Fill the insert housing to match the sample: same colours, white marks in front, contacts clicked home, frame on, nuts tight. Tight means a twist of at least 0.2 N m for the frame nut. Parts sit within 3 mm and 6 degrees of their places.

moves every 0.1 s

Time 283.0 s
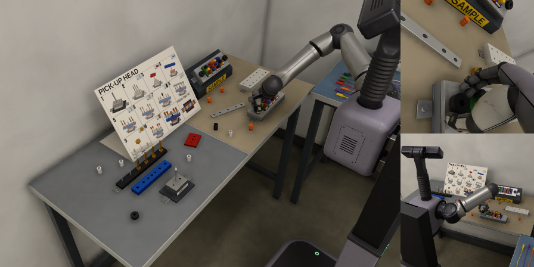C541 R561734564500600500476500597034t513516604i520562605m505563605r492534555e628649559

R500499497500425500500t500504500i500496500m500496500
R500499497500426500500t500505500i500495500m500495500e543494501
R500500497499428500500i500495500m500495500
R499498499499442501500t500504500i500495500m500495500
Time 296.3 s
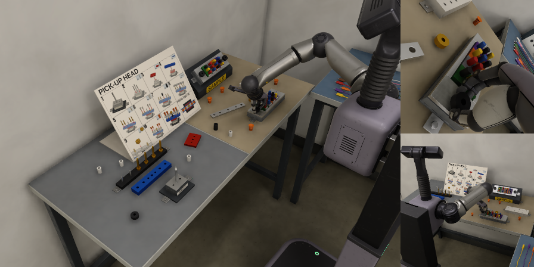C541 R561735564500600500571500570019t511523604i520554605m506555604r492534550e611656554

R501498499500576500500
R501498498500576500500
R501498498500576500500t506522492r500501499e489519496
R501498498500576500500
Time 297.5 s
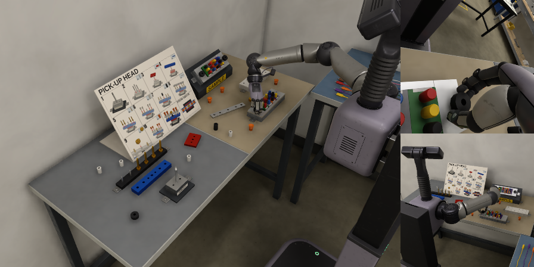C541 R561735563500600500499500400024t512520605i520557605m506557604r492534548e623667561

Rt501496500i500504500m500505500r500500503
R499499499500505500500i500504500m500503501r500499505
Rt500498500m500502501
R500499499r500500504
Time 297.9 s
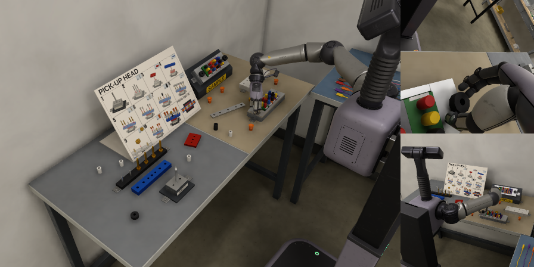C541 R561734563500600500488500401032t513516605i520561605m506561605r492534552e625667561

Rr500500503
R500499499500489501500
R500499499500468501500
R500499499500446500500
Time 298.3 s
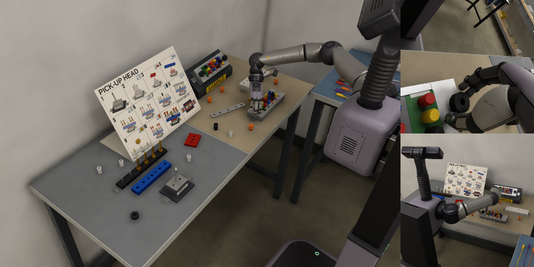C541 R561734563500600500493500400033t513516605i520562605m506562605r492534555e623667561

R500499499500433500500
R500498499500427499500
R500498499500425499500
R501498499500424499500
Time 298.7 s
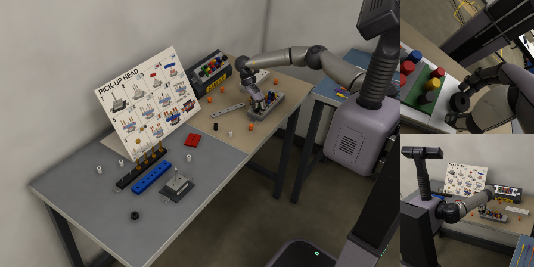C541 R561734564499600500568500426033t513516605i520562605m505562605r492534555e609668554

R500498499501424499500
R500498499501424499500
R500498499501424499500
R500498500500424499500
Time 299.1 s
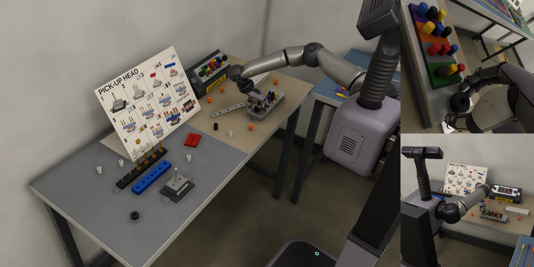C541 R561734564500600500600500501033t513516605i520562605m505562605r492534555e605663552

R500498500500425500500
R500499499500425500500
R500499499500425500500
R500499498500425499500m500501500e535479512
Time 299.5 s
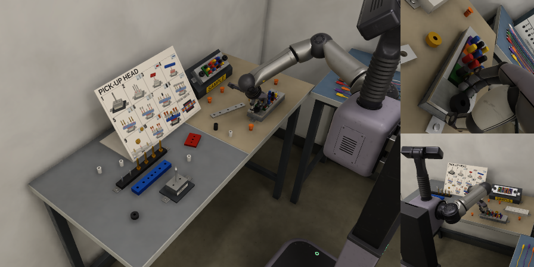C541 R561734564499600500566500575032t513516605i520562605m505561605r492534555e611654554

R500499498500425499500
R500499500500425500500
R499500500500424500500m500504500
R500499498500424500500m500503500
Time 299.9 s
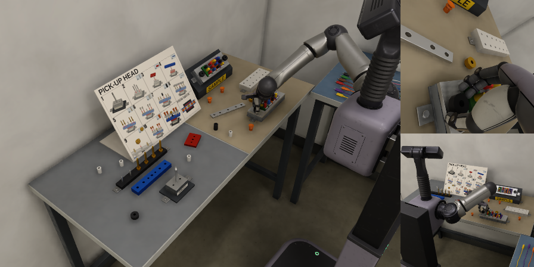C541 R561734564500600500500500600032t513516605i520562605m505561605r492534555e625649558

R500499497500424500500m500501500e556497508
R500499497500425500500t500505500i499496500m500496500
R500500497499424500500
R500499498500432501500t500505500i500496500m500495500
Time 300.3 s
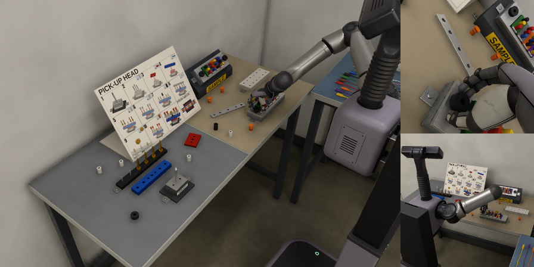C541 R561735563502600499419502558028t513519605i520559605m505560605r492534555e640647560

R499498500500449502500t500505500i500496500m500495500e489469487
R498497501500475502500t500504500i500496500m500501500
R498497501500504501500t500504500i500496500m500501500
R499498501500527501500t500499500i500496500
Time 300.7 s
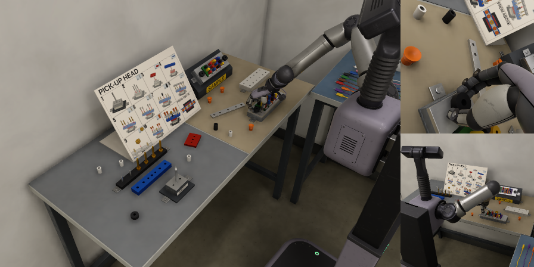C541 R561734563501600500402501522022t513522605i520555605m505559605r492534555e639641558

R500498502501543501500i500496500
R500497503501556501500t500503499i499500500m500499500
R499497502502566501500t501511498i499497499m500496499r500500499
R500498501502572501500t501518495i498493498m500493498r500500498
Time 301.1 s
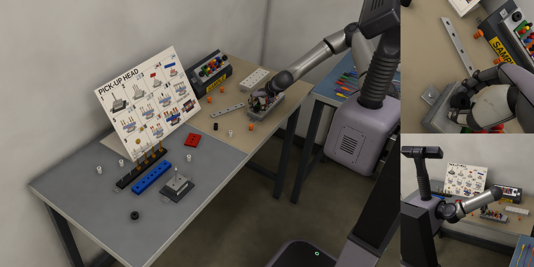C541 R561734563501600499428501569021t513522605i520555606m505558605r492534555e640648561

R500498501502575500500t502523492i498489496m500491496r500500497
R500498501502576500500e445508491
R501498501501576500500t502523492i499488496r500500498
R501498500501576500500i499489497m499493498r500500498
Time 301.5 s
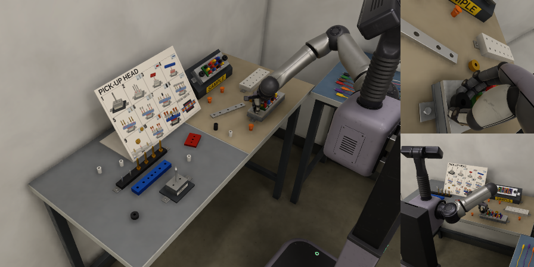C541 R561734564500600499502501600018t513523605i520553605m506556604r492534552e623651558

R502498500501576499500i499490497r500500498
R501498499501576499500r500500498
R502498499500576499500
R502498498500576500500r500500498
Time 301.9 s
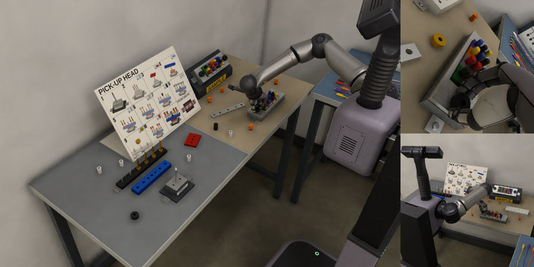C541 R561734564500600500568500573018t512523605i521552605m505556605r492534550e610657554

R502499498500576500500
R502499498500576500500e485521494
R501498497500576500500r500501499
R500498497499576500500
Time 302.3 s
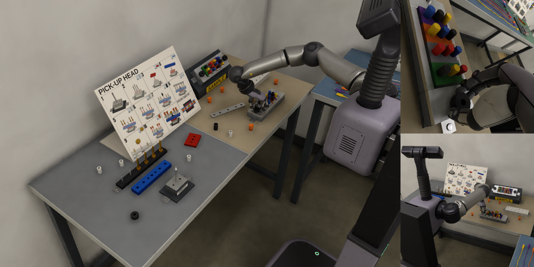C541 R561734564500600500600500499018t512523605i521552605m505556605r492534548e605664552

R500498497499576500500
R500499497499576500500
R499499497500576500500t501515495i498494498m500495498r500501500
R499499498500577500500t500504500i500499500m500499500r499500500
